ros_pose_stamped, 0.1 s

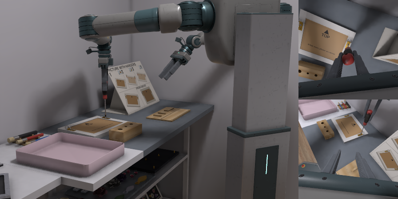R 517 135 244, -1 71 -71, 100 0 -1, 50. L 614 435 188, 0 -1 -100, 90 -44 0, 32. Base. Camera -1403 1071 580, 89 -40 -21, -40 -91 0
right_pose: {position: {x: 0.5166, y: 0.1348, z: 0.2444}, orientation: {x: -0.654, y: -0.653, z: -0.268, w: 0.272}}
right_gripper: {position: 0.0500}
left_pose: {position: {x: 0.6145, y: 0.4352, z: 0.1876}, orientation: {x: 0.848, y: 0.530, z: -0.003, w: 0.002}}
left_gripper: {position: 0.0325}
base: {forward: 0.0000, left: 0.0000, turn_left: 0.000}

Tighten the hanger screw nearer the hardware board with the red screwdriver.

right_pose: {position: {x: 0.5172, y: 0.1351, z: 0.2440}, orientation: {x: -0.654, y: -0.653, z: -0.268, w: 0.272}}
left_pose: {position: {x: 0.6125, y: 0.4365, z: 0.1832}, orientation: {x: 0.967, y: 0.255, z: 0.000, w: -0.001}}
left_gripper: {position: 0.0004}
base: {forward: 0.0002, left: -0.0001, turn_left: 0.000}
